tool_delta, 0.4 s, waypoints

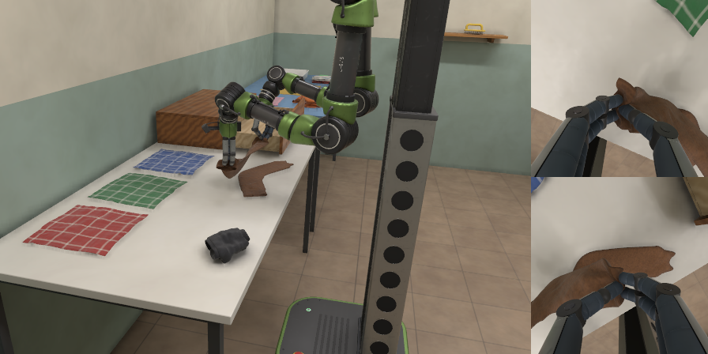R 4 503 1688, -1 100 -1, 72 1 69, 0, tips 0 -4 140, 12 8 144, -12 8 144. L -110 502 1401, -1 100 0, -18 0 98, 0, tips 0 7 146, 12 -4 146, -12 -6 147. Base. Camera 642, 1 37 93, 100 -3 0

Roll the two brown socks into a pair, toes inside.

R529564503499500500500t500519489i500482491m500483492 L464559503499500500500t500467478i500524486m500526485 B500500500
